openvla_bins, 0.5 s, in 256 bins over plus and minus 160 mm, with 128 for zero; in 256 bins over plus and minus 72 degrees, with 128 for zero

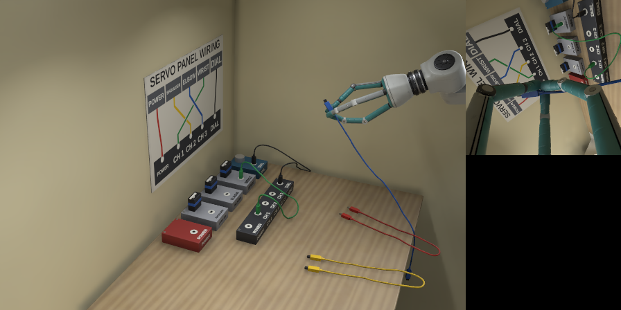R 249 -105 1394, -88 32 35, 7 82 -57, 0, tips 0 -9 200, 4 -1 198, -2 4 199. Base. Camera 1587, 1 -89 -46

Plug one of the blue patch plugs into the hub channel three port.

129 54 91 129 125 135 0 128 128 128 128 128 128 128 128 128 128 128 128
